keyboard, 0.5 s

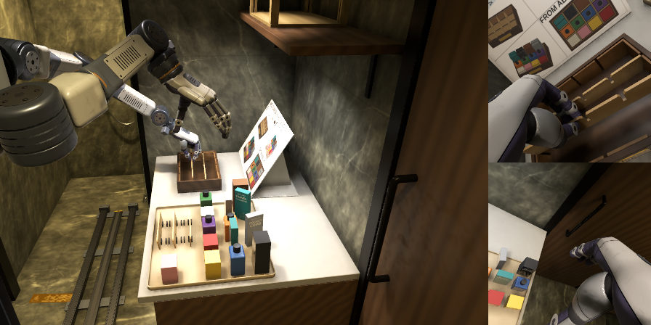R -96 326 784, 0 100 0, 100 0 -8, 96, tips 15 -12 123, 21 106 124, 4 106 125, -13 107 122, -28 104 102. L -212 693 1350, 4 100 1, -99 4 -16, 0, tips 15 -40 124, 24 -54 126, 6 -54 125, -10 -42 57, -22 -41 52. Base. Camera 772, 1 47 88, 100 -1 0

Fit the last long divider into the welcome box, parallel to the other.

L> f11 ring -1 -1 -1
